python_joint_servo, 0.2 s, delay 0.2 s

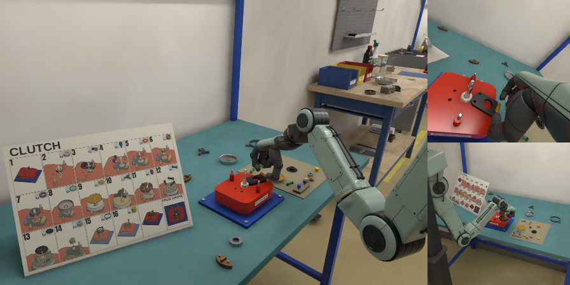R joints 31 10 113 11 -85 -3, 574 -218 73, 7 10 -99, 92 -39 3, 21, tips 23 28 129, 23 84 130, 8 52 90, -13 48 80. Torso joints 681. Base. Camera 134 635 587, 56 -73 -39, -79 -61 3
arm.servo_j([0.535, 0.174, 1.972, 0.183, -1.487, -0.051])
arm.gripper.move(0.021)
arm.move_thumb(0.023, 0.028, 0.129)
arm.move_index(0.023, 0.084, 0.130)
arm.move_middle(0.008, 0.052, 0.090)
arm.move_ring(-0.013, 0.048, 0.080)
torso.move(0.681)
base.move(0.000, 0.000, 0.000)

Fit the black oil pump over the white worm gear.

arm.servo_j([0.534, 0.169, 1.964, 0.183, -1.472, -0.054])
arm.gripper.move(0.017)
arm.move_thumb(0.023, 0.032, 0.129)
arm.move_index(0.023, 0.081, 0.130)
arm.move_middle(0.008, 0.052, 0.089)
arm.move_ring(-0.013, 0.048, 0.079)
